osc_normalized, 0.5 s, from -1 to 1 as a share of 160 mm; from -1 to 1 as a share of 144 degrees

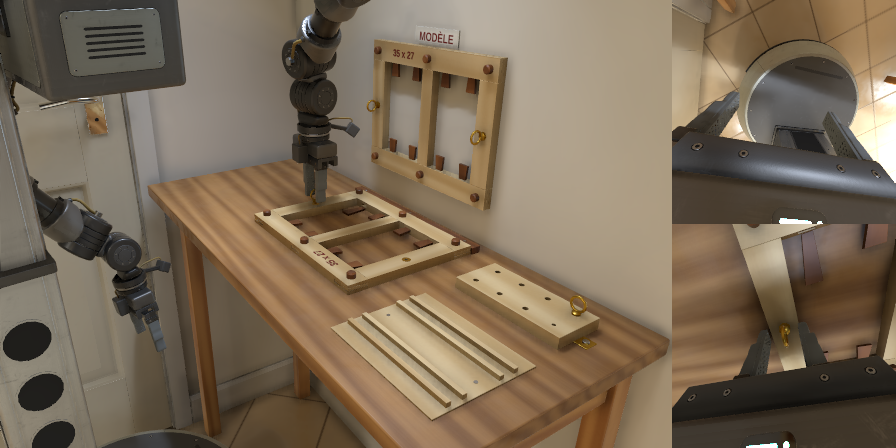R 482 10 842, 0 0 -100, -14 -99 0, 37. L 139 172 540, 11 -15 -98, 0 -99 15, 110. Base. Camera -198 -891 1270, 58 71 -41, 77 -63 0

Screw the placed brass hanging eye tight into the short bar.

[-0.001, -0.005, 0.001, 0.000, 0.000, 0.000, 1.00, 0.000, 0.000, 0.000, 0.000, 0.000, 0.000, -1.00, 0.000, 0.000, 0.000]
